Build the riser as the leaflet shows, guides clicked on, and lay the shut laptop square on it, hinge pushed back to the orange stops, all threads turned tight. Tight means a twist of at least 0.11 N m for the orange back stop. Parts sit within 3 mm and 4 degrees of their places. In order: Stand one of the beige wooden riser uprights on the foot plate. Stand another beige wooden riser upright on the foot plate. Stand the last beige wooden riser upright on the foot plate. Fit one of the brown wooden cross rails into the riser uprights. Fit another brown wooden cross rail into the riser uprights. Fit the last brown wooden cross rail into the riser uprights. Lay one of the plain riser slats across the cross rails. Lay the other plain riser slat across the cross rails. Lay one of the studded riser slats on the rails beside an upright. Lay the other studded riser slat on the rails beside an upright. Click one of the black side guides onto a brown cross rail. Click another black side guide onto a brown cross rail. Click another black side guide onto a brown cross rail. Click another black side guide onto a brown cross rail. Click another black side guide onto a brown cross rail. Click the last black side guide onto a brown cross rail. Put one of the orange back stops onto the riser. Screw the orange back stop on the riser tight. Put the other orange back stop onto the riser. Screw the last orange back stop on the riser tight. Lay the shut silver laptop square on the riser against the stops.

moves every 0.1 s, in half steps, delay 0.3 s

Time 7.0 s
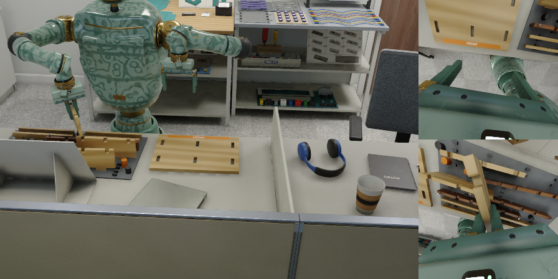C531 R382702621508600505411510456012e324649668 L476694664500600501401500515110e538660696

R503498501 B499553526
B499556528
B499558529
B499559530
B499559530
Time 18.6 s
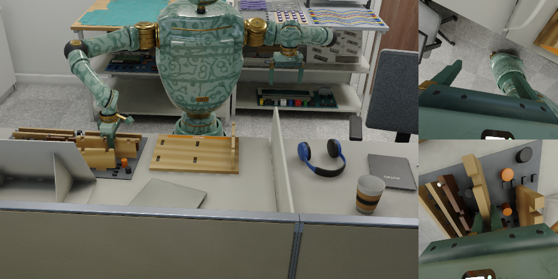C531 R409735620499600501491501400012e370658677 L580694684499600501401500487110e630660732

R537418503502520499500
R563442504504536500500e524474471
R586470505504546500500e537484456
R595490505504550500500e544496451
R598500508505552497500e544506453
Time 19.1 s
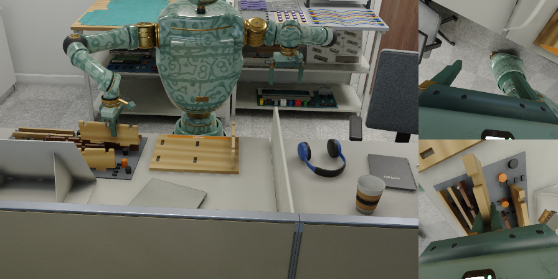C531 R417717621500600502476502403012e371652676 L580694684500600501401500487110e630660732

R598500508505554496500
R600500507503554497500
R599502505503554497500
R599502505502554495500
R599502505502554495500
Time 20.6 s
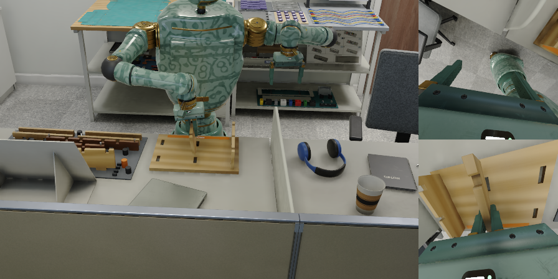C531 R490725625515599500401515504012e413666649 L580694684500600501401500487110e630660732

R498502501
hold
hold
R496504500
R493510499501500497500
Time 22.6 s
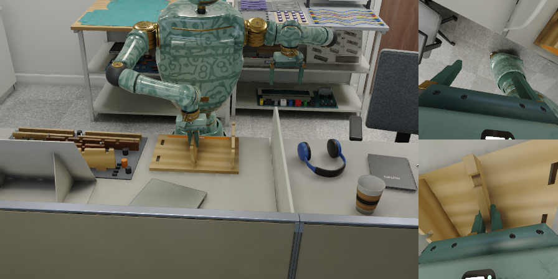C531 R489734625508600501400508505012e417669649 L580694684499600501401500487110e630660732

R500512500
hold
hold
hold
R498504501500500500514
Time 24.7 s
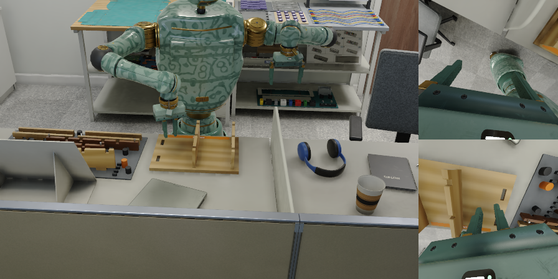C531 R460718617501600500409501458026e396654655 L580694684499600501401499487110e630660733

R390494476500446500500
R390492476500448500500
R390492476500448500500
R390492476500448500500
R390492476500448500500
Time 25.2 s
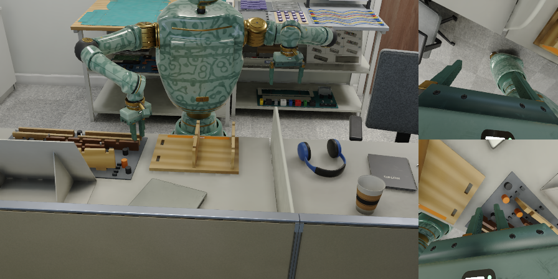C531 R431717610500600501439501421026e381651665 L580694684499600501401500487110e630660733

R396492475498450501500
R409494478498454501500
R426496483499464503500
R448496488501476502500
R471496494500486500500
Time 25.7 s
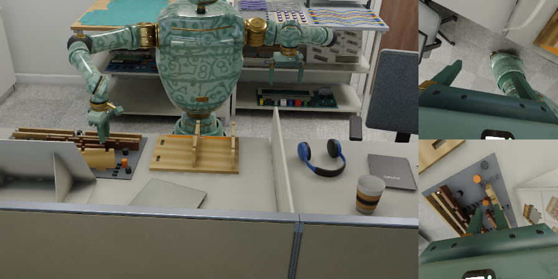C531 R402715604500600500482500402026e375650671 L580694684499600501401500487110e630660732

hold
hold
hold
hold
R500500500
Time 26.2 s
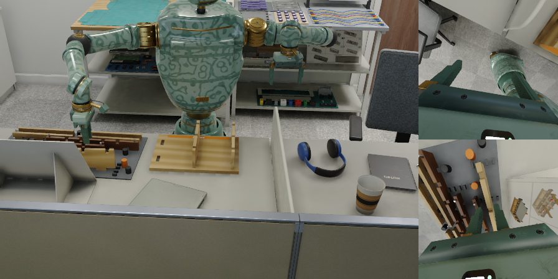C531 R392714601500600500498500400026e375650672 L580694684499600501401500487110e630660732

R502500499
hold
hold
hold
R499520503
R500540504500498500500
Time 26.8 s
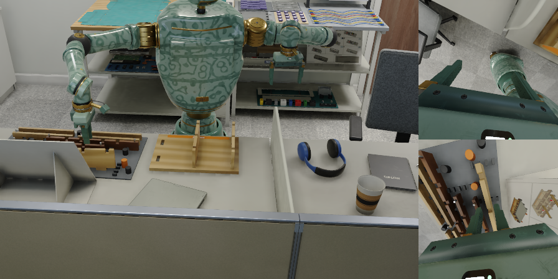C531 R393714601500600500497500400026e375650671 L580694684499600501401500487110e630660732

R500552504
R501554502
R500552500
R498550501
R499544503498500501500
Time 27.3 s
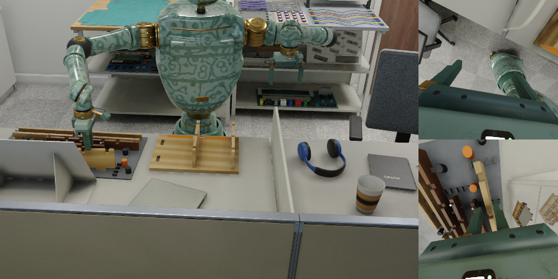C531 R393725602500600501498501400026e375654671 L580694684499600501401500487110e630660732

R499536503
R500520500
R500506500
hold
hold
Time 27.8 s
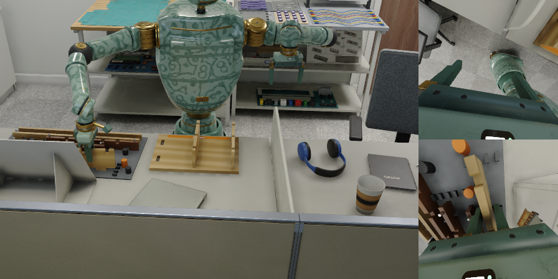C531 R392735601500600500498500400026e376659669 L580694684499600501401500487110e630660732

R500498500500500500474
hold
R501500502
hold
R501496502
R501474502
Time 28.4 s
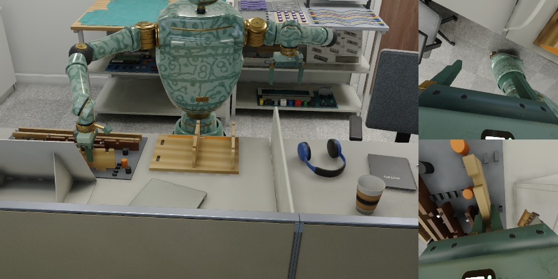C531 R392735601500600500498500400012e376659669 L580694684499600501401500487110e630660732

R503446503500498500500
R516424510502488499500
R534422522503476501500e493456510
R557450533504460500500
R574482545507448501500
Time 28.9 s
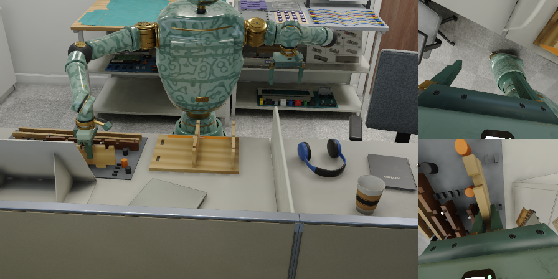C531 R393728602500600500500500400012e375655671 L580694684500600501401500487110e630660732

R579500552507444501500
R581500551505442502500
R583500550505442502500
R583502550505442502500
R580502549505442502500
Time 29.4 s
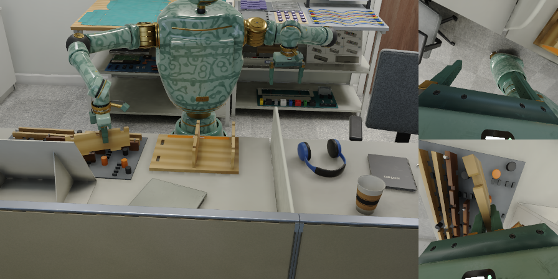C531 R410720612497600503540504409012e375650672 L580694684499600501401500487110e630660732

R580502549505442502500
R580502549504444505500
R580502549503444505500
R579500547502444504500
R576502546502444504500
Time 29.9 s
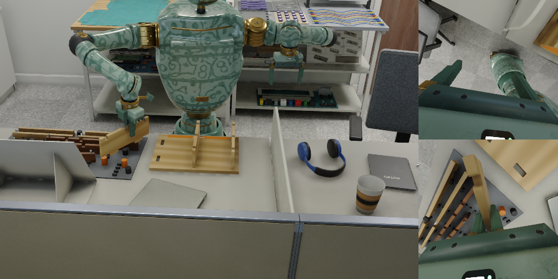C531 R434721627491599504584510447012e382647666 L580694684500600501401500487110e630660732

R568514542502450504500
R553526533502462504500
R532538521501478502500
R513542509500490500500
R503528503
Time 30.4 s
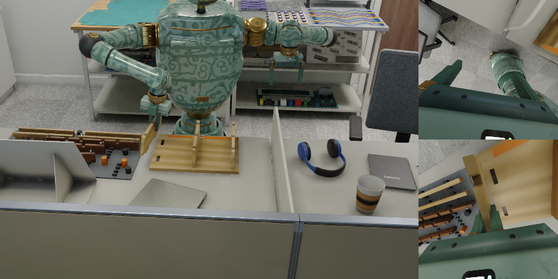C531 R451724637485599501598515488012e394646657 L580694684500600501401500487110e630660732

hold
hold
hold
hold
hold
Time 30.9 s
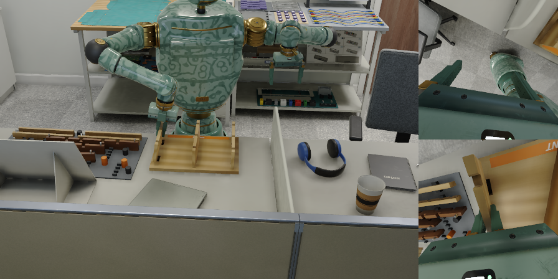C531 R454731639485599500599515495012e397650655 L580694684499600501401500487110e630659733

R498498501
hold
R498498501
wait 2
R504506500
R506512499497500499500
R506512499
R502510499
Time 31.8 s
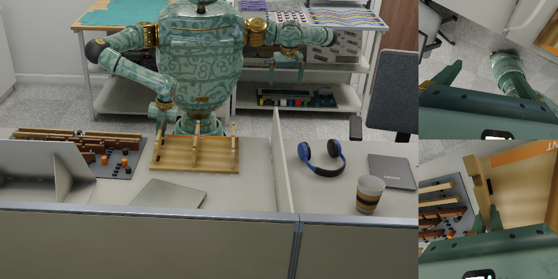C531 R454731639485599500599515495012e397650655 L580694684499600501401500487110e630659733

R500508500
R500508500
R503508501
R506508499
R509508500
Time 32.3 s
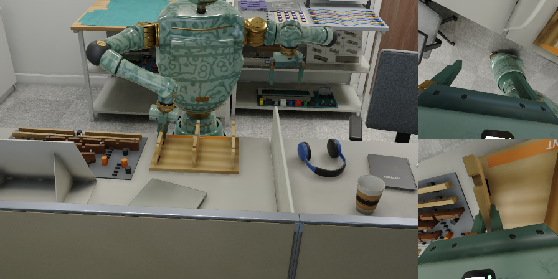C531 R455733639485599499599515495012e398651654 L580694684499600501401500487110e630659733

R507508501
R503508501499500494500
R500502500499500487500
R498502501497500484500
R496500500498500481500
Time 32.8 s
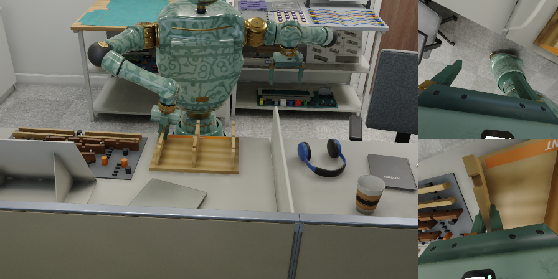C531 R456734639485599499599515495012e399652654 L580694684499600501401500487110e630660732

R496502500499500483500
R496504500498500486500
R496508502498500492500
R498510501
hold
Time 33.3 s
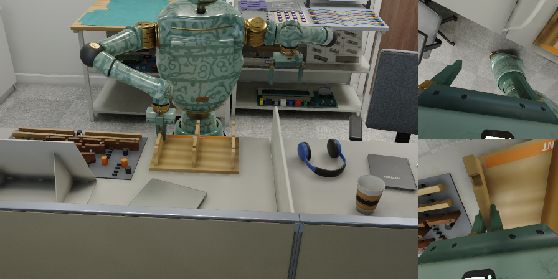C531 R455736639500600498600500495012e389655659 L580694684499600501401500487110e630659733

hold
hold
R498510501500500500514
hold
R500506500
hold
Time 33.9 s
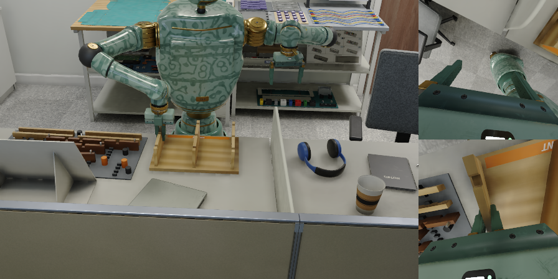C531 R454736639500600498600499495023e389656659 L580694684499600501401500487110e630660733

R501484502
R500462500
R496438500500502500500
R488420497500506500500
R465432492500514500500
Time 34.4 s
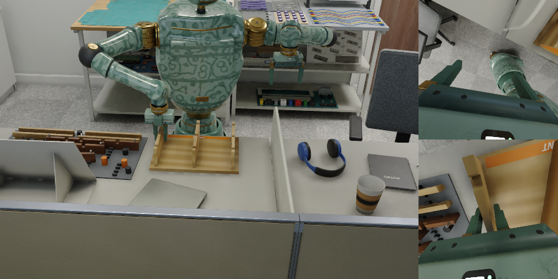C531 R454734639501600498600499495026e388654660 L580694684499600501401500487110e630659733

R431470483500528500500
R407498479501540502500
R397508477501544502500
R397508477501544502500
R394506476500544500500
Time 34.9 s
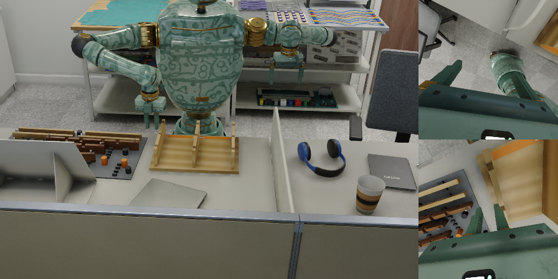C531 R438722635500600498596499472026e378649669 L580694684499600501401500487110e630659733

R394506476500544500500
R394508476501544502500
R396508475501544502500e476504538
R396506475501544502500e480502533
R396506475501544502500
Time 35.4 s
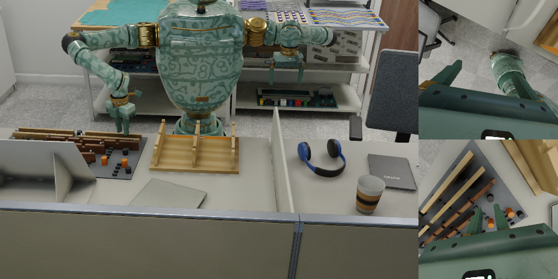C531 R410724628500600499577499436026e366653683 L580694684499600501401500487110e630659733

R396506475501544502500
R396506475501544502500
R396506475499544503500
R396506475499544503500
R396506475500544500500
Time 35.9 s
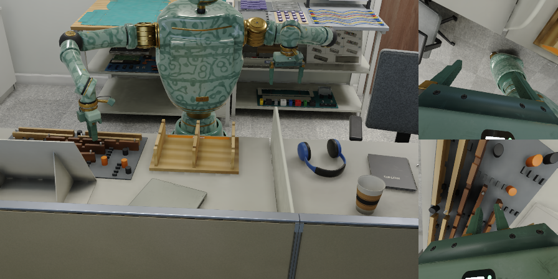C531 R385725622500600500549500413026e362654689 L580694684499600501401500487110e630660733

R401506475498542501500
R410506477499536503500
R430502482499528503500
R451500485499520503500
R472500491499512503500
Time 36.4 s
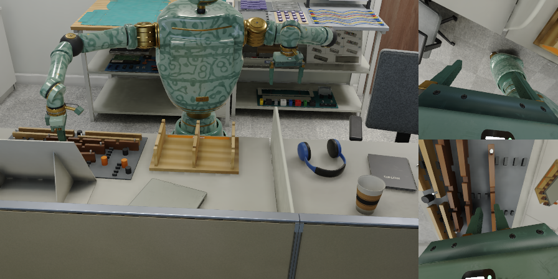C531 R358727616500600500512500401026e364656686 L580694684499600501401500487110e630660733

hold
R499500498
R500500500500500500500
hold
hold
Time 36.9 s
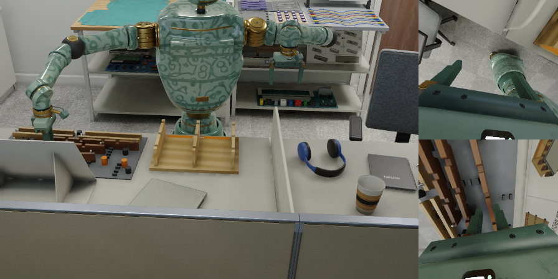C531 R351728614500600500502500400026e365657683 L580694684499600501401500487110e630660732

R500520500
R500540500
R500552500
R498552501
R498546501
